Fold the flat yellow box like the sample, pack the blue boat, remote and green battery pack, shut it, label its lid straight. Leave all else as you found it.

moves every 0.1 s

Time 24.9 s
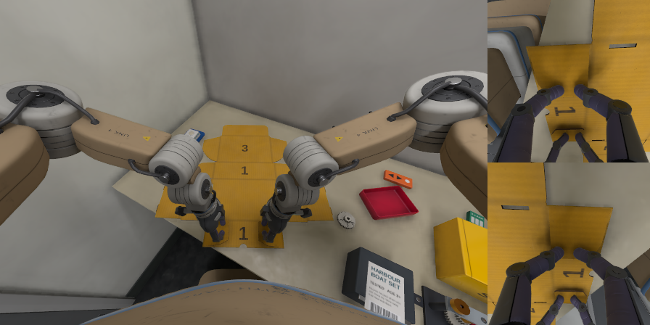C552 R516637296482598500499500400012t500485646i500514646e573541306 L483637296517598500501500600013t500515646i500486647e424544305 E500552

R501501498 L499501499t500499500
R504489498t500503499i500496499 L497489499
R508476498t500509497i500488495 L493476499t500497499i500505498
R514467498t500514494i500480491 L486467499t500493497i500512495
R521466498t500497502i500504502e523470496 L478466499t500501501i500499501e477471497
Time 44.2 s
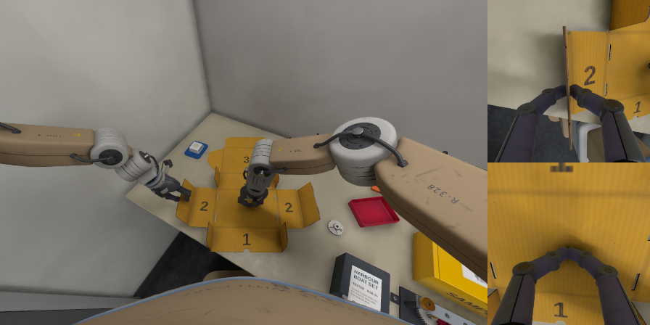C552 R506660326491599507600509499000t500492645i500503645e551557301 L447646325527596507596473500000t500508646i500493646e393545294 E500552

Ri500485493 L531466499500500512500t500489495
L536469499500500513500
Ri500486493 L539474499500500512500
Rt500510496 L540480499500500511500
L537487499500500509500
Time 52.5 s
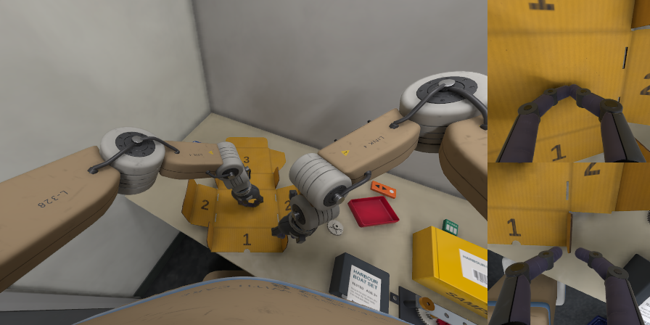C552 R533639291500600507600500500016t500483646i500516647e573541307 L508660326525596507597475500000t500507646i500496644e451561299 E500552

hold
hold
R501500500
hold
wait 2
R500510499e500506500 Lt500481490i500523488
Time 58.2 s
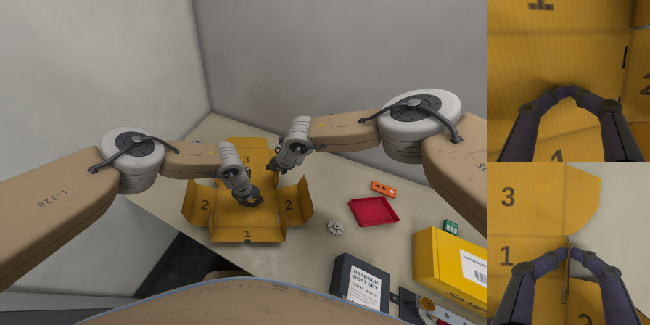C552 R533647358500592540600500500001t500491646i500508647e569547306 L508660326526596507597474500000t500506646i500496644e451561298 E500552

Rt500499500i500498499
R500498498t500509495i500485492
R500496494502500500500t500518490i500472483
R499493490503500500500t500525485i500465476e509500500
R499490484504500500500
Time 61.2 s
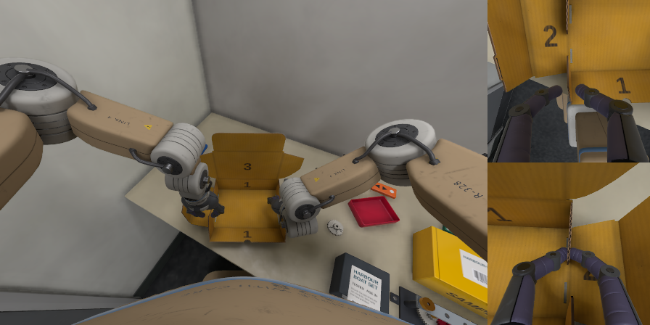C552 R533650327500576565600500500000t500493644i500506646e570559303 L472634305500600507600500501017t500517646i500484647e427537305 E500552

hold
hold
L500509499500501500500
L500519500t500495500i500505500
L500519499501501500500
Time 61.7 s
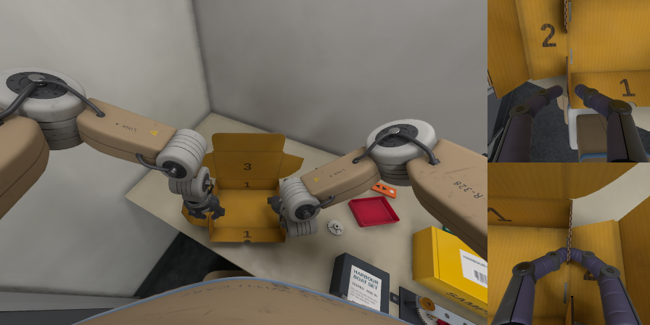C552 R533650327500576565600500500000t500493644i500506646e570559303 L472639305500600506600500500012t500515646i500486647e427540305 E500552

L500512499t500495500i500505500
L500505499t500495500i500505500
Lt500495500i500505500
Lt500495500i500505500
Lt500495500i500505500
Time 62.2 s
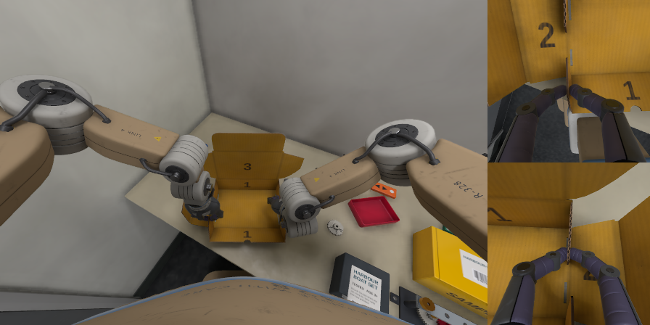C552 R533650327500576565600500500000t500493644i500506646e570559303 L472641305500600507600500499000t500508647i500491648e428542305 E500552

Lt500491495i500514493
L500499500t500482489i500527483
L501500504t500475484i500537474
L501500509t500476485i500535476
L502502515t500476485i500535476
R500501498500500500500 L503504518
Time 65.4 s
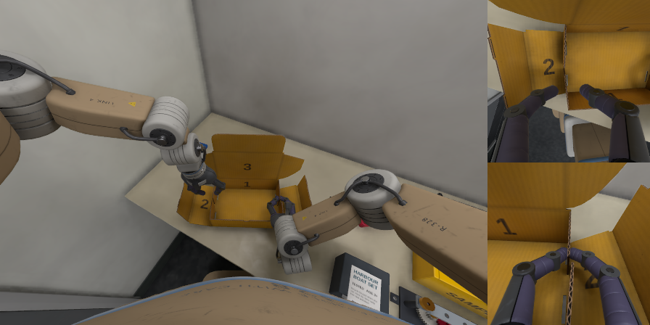C552 R532651327500542591600501499000t500493645i500506646e566581292 L470627322510599511599490499033t500525646i500476646e417533304 E500552

L461485511504499485500
L456494513505499484500
L454503514504499483500
L456511516503499483500
L459518519502499484500e463519469
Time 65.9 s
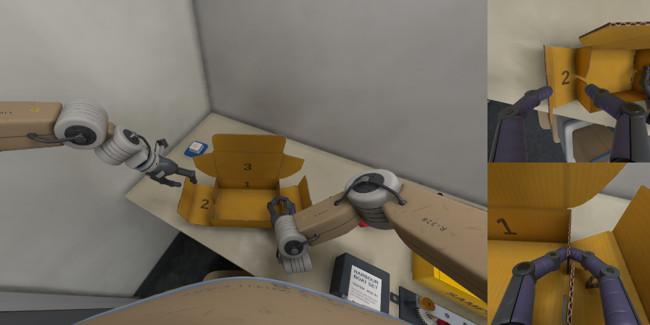C552 R533651327500542591600501500000t500493645i500506646e567581292 L450626329537591518593463500043t500530645i500470646e384537289 E500552

L461522519502499485500
L475516513
L490506504501500496500
L501499500
hold
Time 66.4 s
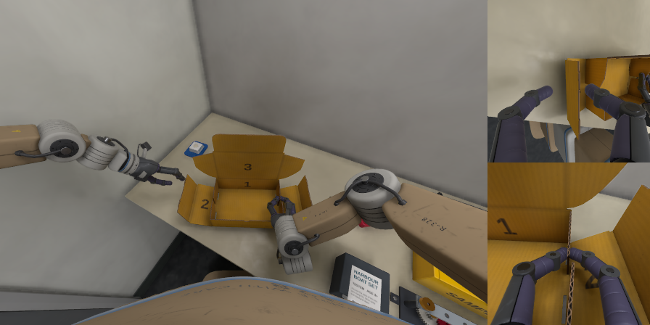C552 R533651327500542591600501500000t500493645i500506646e567581292 L440632335550585520586450499044t500530645i500470646e377543282 E500552

Rt500525484i500462472 L501501499
Rt500527482i500460469 L498512502500500497500
Rt500528482 L496524505500501493500
L494532506500501490500
Ri500460468 L497530506500501489500
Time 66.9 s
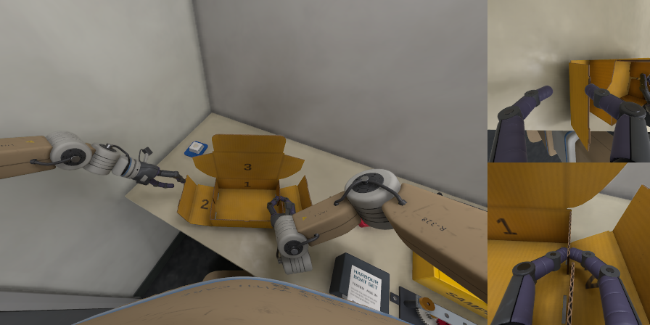C552 R533651327500542591600501500000t500493644i500506646e567581292 L438641337556580519582443499043t500530645i500470646e378549282 E500552

L514522503500500486500t500500501
L533513500500500483500
L538509499500499482500t500501501
L533511498500499482500t500499500
L525513497503496488500
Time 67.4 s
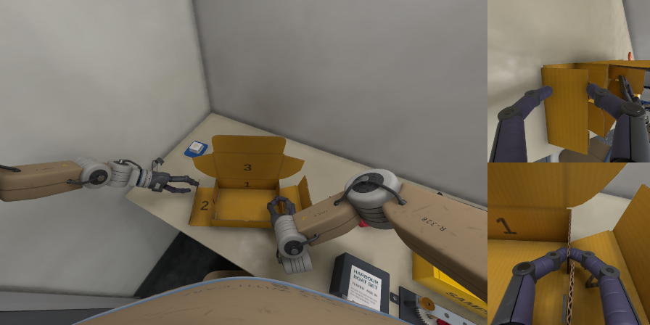C552 R533651327500543590600501499000t500493644i500506646e567581292 L451649338577561519562422499045t500532646i500470646e385565283 E500552

L521511496507492495500t500498500
L520500496510487501500t500498500
L522486496511486504500
L525479496511487508500i500500501
L525478496510489512500
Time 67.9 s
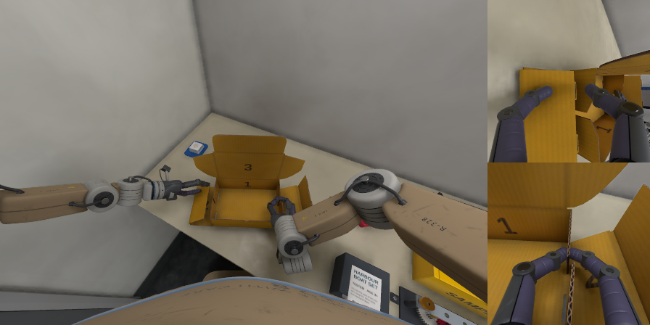C552 R533651327500543590600501499000t500493645i500506646e567581292 L461647337570557542564423498043t500530646i500470646e383569277 E500552

L524482497508491515500
L523487497508493516500
L523491497508494517500
L523494497507495518500
L522497497507496519500
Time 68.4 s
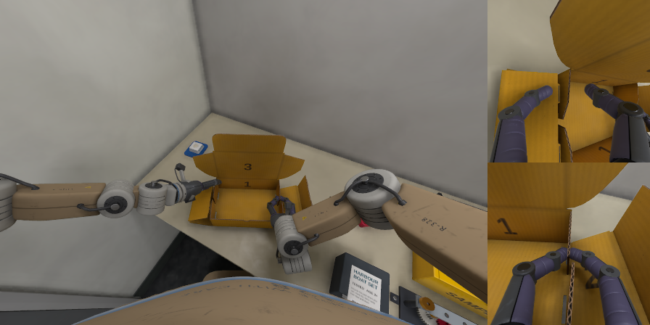C552 R533651327500542591600501499000t500493644i500506646e567581292 L472642336546567558583445498044t500530646i500470647e389570283 E500552

L519500498507497519500
L514509498506497519500e535508518
L509518499506498519500
L505523499505498520500
L504523499504499520500
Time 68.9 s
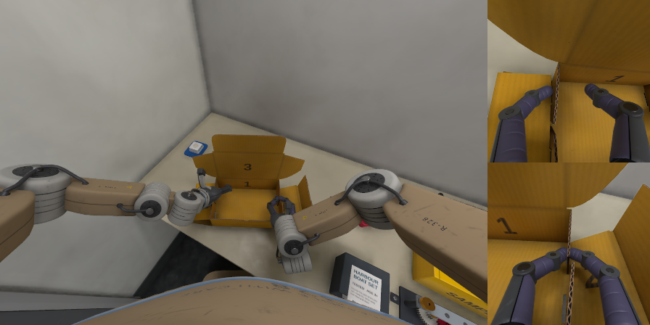C552 R533651327500543590600501499000t500493644i500506646e567581292 L477648336520572567597475498043t500530646i500470647e405574290 E500552

L503521499502499520500
L502517499501500519500t500494500i500505500
L500509499500500512500
L498503499500500505500t500494500i500505500
L497500499t500494500i500505500
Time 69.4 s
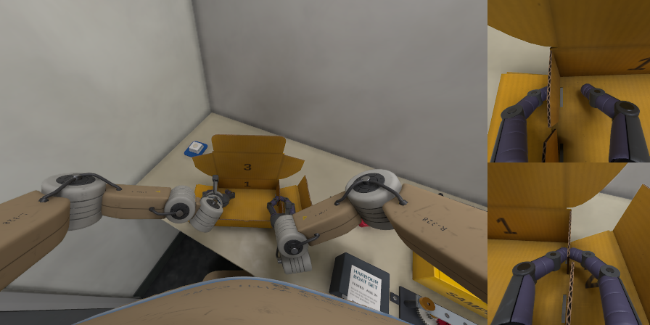C552 R533651327500543590600501499000t500493644i500506646e567581292 L477655336502573568600500498033t500524646i500474647e417580290 E500552

L497500499t500494500i500505500
L497499499t500494500i500505500
L497499499t500494500i500505500
L497499499t500494500i500505500
L497499499t500494500i500505500
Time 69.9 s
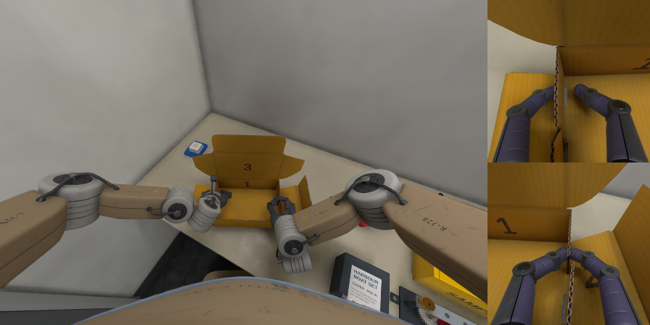C552 R533651327500543590600501499000t500493644i500506646e567581292 L475655336502573568600500498017t500515646i500481647e416580290 E500552

Lt500494500i500505500
L499499499t500494500i500505500
L499499500500500498500t500494500i500506500
L499499500500500496500i500506500
L498498499500500494500t500497498i500506498
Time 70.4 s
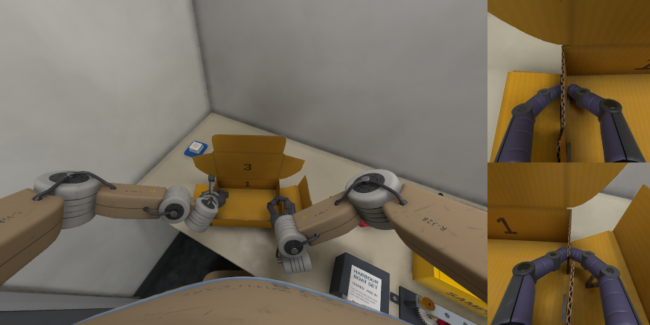C552 R533651327500543590600501499000t500493644i500506646e567581292 L474655336503573568600498498003t500506646i500486647e414579290 E500552

L498498499500500493500t500488493i500519490
L498498499499500493500t500479486i500533479
L498497500500500493500t500483490i500527485
L498497500500500494500t500489494i500518492
Li500517492
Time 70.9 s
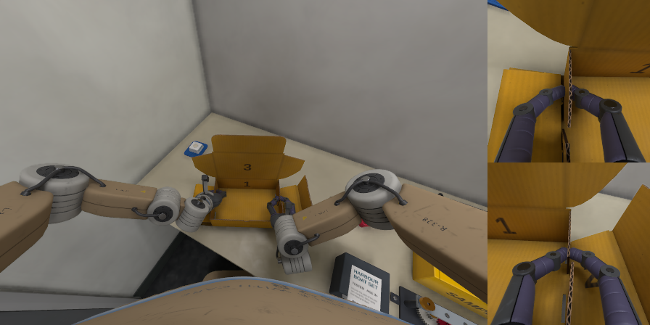C552 R533650327500542591600501499000t500493644i500506646e567581292 L473655336512572568599486498000t500504645i500490645e410575291 E500552

L499500499502500502500
L500501499504499507500t500486492i500520490
L501500499505499508500t500488494i500517492
L501499499505500507500
L500500499504500506500
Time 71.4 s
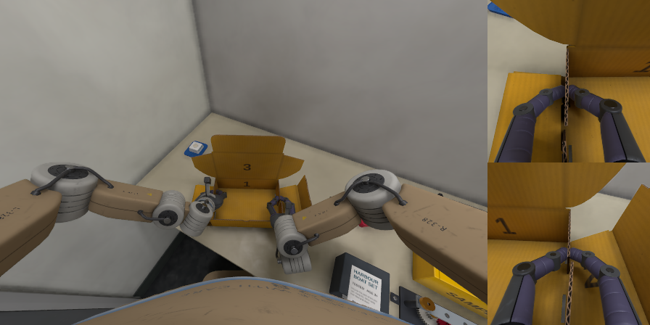C552 R532650327500542591600501499000t500493644i500506646e567581292 L473655336506569572600494497000t500504645i500490645e414576292 E500552

L500500499504500506500
L500500498504500506500
L501500499504500505500t500486492i500519490
Lt500488494i500517492
hold
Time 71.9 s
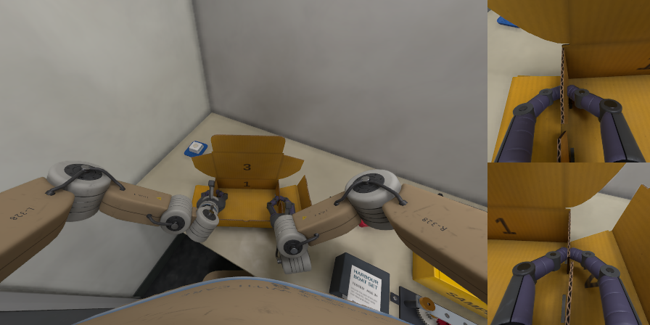C552 R532651327501543591600501499000t500493644i500506646e567581292 L473655336500565576600503497000t500504644i500490645e419577293 E500552

L500499499500500501500
hold
hold
L500499499497500499500t500491495i500513494
L499498500494500498500t500497498i500505498
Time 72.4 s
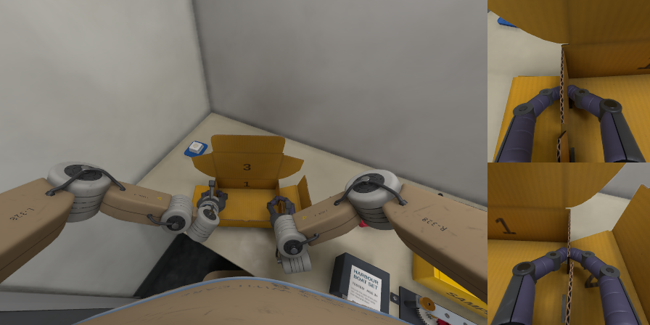C552 R532651327501543590600501499000t500493644i500506646e567581292 L473655336500566575600503497000t500504645i500490645e418577292 E500552

L499497500492500498500t500501500i500499500
L499494500492500498500
L499483499494499498500t500502500i500497500e486506491
L499473498496500499500t500505500i500495500e488506491
L500478498498500500500t500511500i500492501e497498500
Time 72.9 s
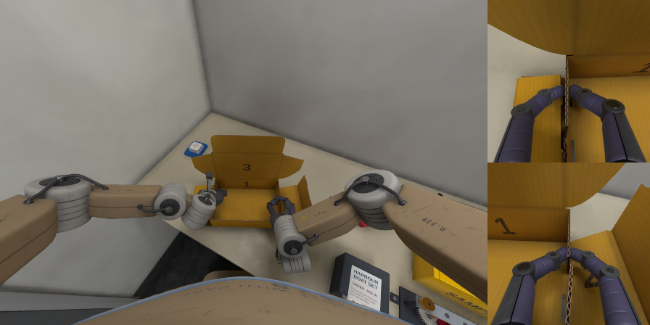C552 R533651327501542591600501499000t500493644i500506646e567581292 L472650336502574567600500498005t500508645i500487645e411581288 E500552

L500490499t500510501i500491501e508488511
Lt500506501i500492501e515479519
Li500494501e518476521
Le521475520
L501499499e525472519
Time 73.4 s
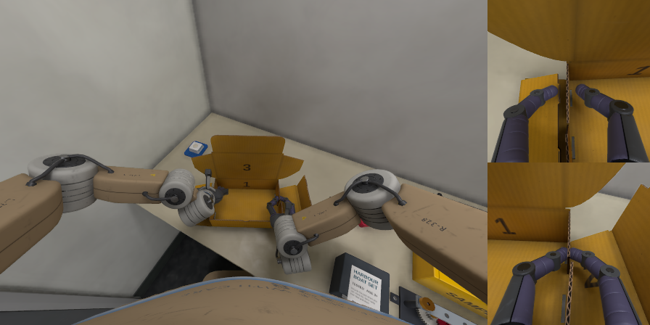C552 R532651327500543591600501499000t500493644i500506646e567581292 L472648336502574567600500497024t500518646i500477647e417571296 E500552

Le528471517
Li500501500e531469516
L500496499499500500500t500506500i500495500e529468513
L499482498495500499500e512467510
L498468496491499498500i500495500
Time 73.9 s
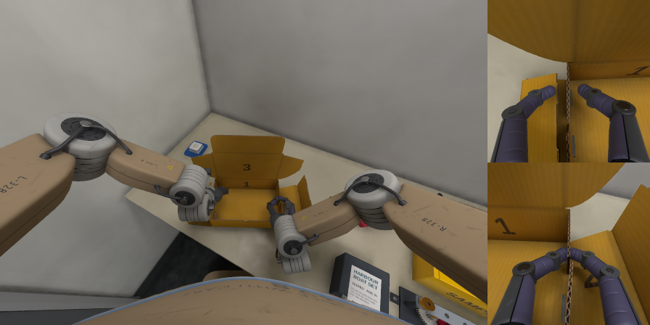C552 R532651327500542591600501499000t500493644i500506646e566581292 L472645335503576565600499497032t500522646i500473647e429555303 E500552

L497460494487500497500
L495460494484500496500t500508500i500494500
L490467495484501493500t500507500i500496500
L485476496485502489500i500500499
L481484497487503486500i500502500
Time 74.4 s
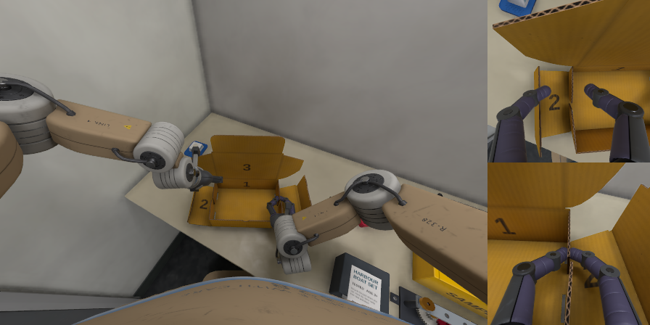C552 R532651327501542591600501499000t500493644i500506646e566581292 L468629333512589545599488498045t500530646i500468647e412540303 E500552

L478490498488503484500i500502500
L477495499489502483500
L478496499490502484500
L487496500495502490500
hold
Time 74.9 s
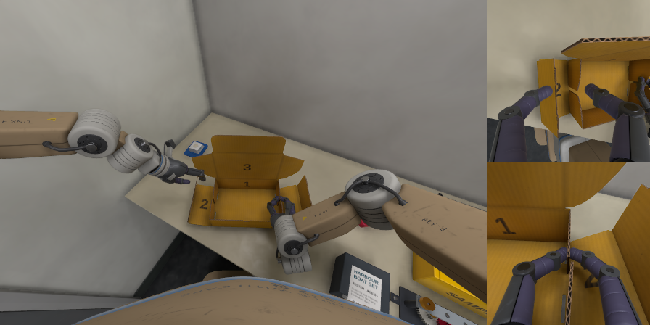C552 R533651327500542591600501499000t500493644i500506646e567581292 L458626332536589528593463498044t500530646i500470647e388541292 E500552

L501499499500500499500
L501499499
hold
L498501500499500499500
L486509504497501496500
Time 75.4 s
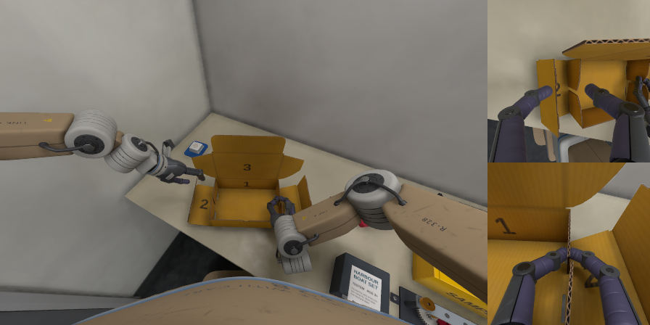C552 R533651327500542591600501499000t500493644i500506646e567581292 L458627332537589528592462498044t500530646i500470647e387541291 E500552

L473517509496502493500
L465521511495502491500
L469522510495502489500
L483524507497502486500
L497526504499501483500
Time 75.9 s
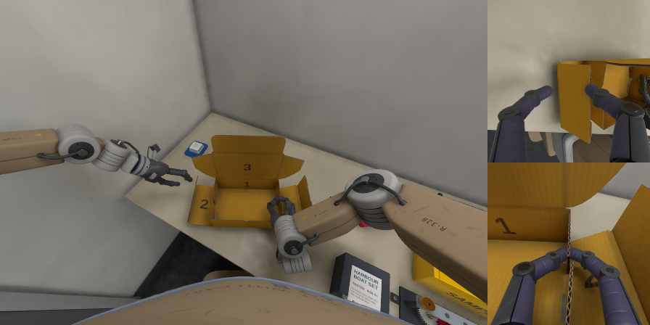C552 R533651327500542591600501499000t500493644i500506646e567581292 L445637337553583519584446498044t500530646i500470647e381549284 E500552

L505527503500500482500
L507526502500499482500
L509524500501498483500
L511521498503497484500
L510514497503496489500
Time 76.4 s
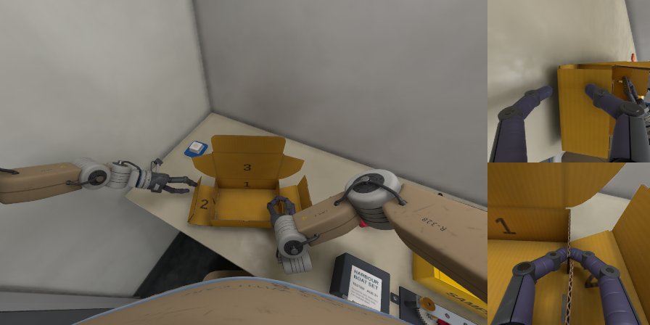C552 R533651327500543591600501499000t500493644i500506646e567581292 L449650338575562521564423498044t500530646i500470647e385566281 E500552

L509509497503496494500
L509505498503496497500
L509505498502497498500
L509502499
L509500499501499499500
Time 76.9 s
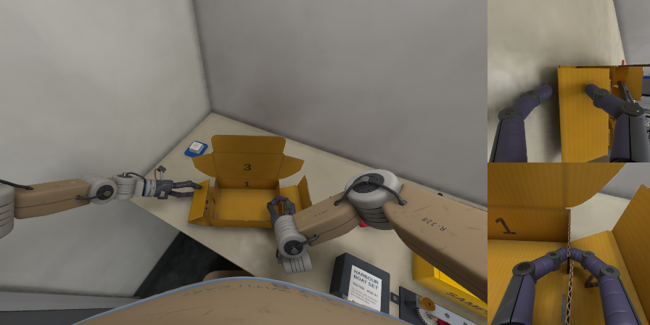C552 R533651327500542591600501499000t500493644i500506646e567581292 L453654337578556527559419499044t500530646i500470647e386572279 E500552

L509498499
L508497499500500498500
L508493498501499497500t500501500
L507490498502496496500
L507486498504494497500
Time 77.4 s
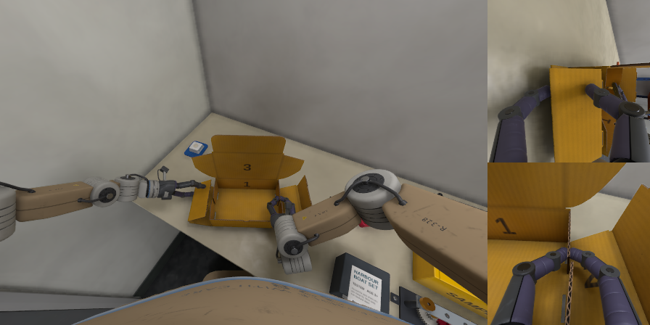C552 R533651327500543591600501499000t500493644i500506646e567581292 L456652337580552530555417499045t500531646i500470647e386573277 E500552

L507484498505493500500
L511484497506492504500
L513486498505493507500t500499500
L509491498503495505500
L504495499502498502500i500502499
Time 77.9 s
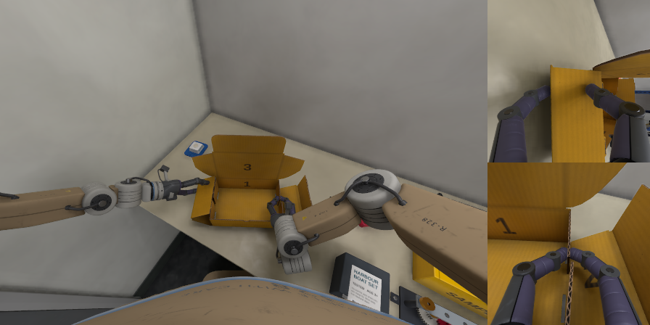C552 R533651327500542591600501499000t500493644i500506646e567581292 L460646337572554543560420499046t500531646i500469647e381571274 E500552

hold
Li500503499
L503498499500500502500
L510495499502498507500
L517491498504496513500i500503500
